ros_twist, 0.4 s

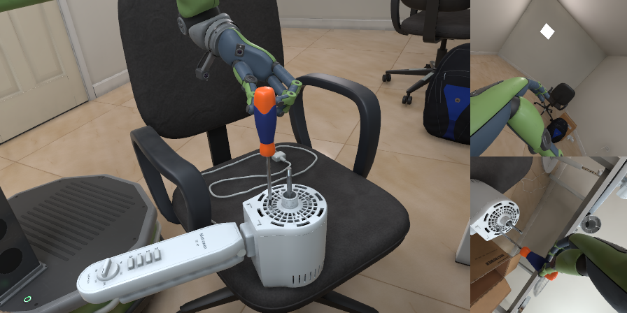R 13 -724 774, -90 -42 -15, 44 -86 -27, 21, tips 26 48 146, 23 86 145, 6 82 146. L 533 -87 1014, 38 -88 -27, -92 -36 -12, 118, tips 15 27 141, 23 -110 144, 6 -110 144. Camera -432 -980 987, 72 47 -52, 50 -86 -10

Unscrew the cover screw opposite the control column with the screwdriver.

right_twist: {linear: {x: -0.016, y: -0.004, z: -0.001}, angular: {x: 0.01, y: -0.02, z: 0.64}}
right_gripper: {position: 0.006}
right_thumb: {thumb_x: 0.000, thumb_y: 0.000, thumb_z: 0.000}
right_index: {index_x: 0.000, index_y: 0.000, index_z: 0.000}
right_middle: {middle_x: 0.000, middle_y: 0.000, middle_z: 0.000}
left_twist: {linear: {x: 0.000, y: 0.000, z: 0.000}, angular: {x: 0.00, y: 0.00, z: 0.00}}
left_gripper: {position: 0.118}
left_thumb: {thumb_x: 0.000, thumb_y: 0.000, thumb_z: 0.000}
left_index: {index_x: 0.000, index_y: 0.000, index_z: 0.000}
left_middle: {middle_x: 0.000, middle_y: 0.000, middle_z: 0.000}
